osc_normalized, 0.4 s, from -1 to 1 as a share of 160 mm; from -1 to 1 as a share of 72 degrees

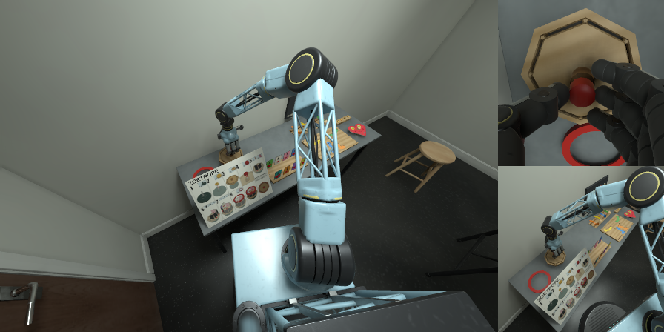R 743 210 123, 1 1 -100, -93 -38 -2, 26, tips 0 -24 176, 30 19 178, 0 25 179, -30 19 178. Camera 13 193 917, 59 -8 -81, -14 -99 0

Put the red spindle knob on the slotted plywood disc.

[0.001, -0.001, -0.050, 0.000, 0.000, 0.000, 0.86, 0.000, 0.023, -0.006, 0.000, -0.003, -0.006, 0.000, -0.007, -0.001, 0.000, -0.003, -0.006]
